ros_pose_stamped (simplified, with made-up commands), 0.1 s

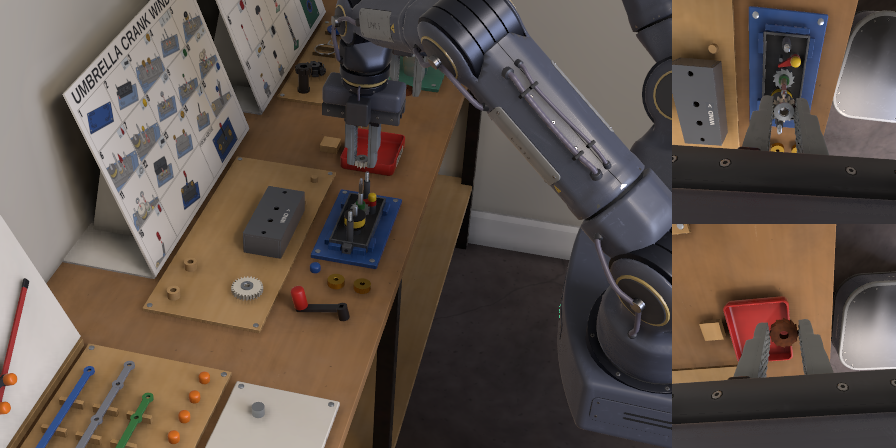R 494 -353 110, 0 0 -100, -100 -3 0, 26. L 500 -113 121, 0 0 -100, -100 -4 0, 19. Base. Camera 147 1218 1010, 23 -77 -59, -96 -29 1
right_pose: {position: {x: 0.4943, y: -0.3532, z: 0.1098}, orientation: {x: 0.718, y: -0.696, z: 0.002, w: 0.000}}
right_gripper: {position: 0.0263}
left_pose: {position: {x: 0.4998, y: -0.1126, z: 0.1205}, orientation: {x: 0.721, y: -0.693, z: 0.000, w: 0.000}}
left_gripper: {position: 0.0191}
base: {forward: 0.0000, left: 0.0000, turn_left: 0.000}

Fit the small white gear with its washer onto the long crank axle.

right_pose: {position: {x: 0.4943, y: -0.3533, z: 0.1099}, orientation: {x: 0.718, y: -0.696, z: 0.003, w: 0.000}}
right_gripper: {position: 0.0167}
left_pose: {position: {x: 0.5000, y: -0.1126, z: 0.0986}, orientation: {x: 0.719, y: -0.695, z: 0.000, w: 0.000}}
left_gripper: {position: 0.0097}
base: {forward: 0.0001, left: -0.0001, turn_left: 0.000}
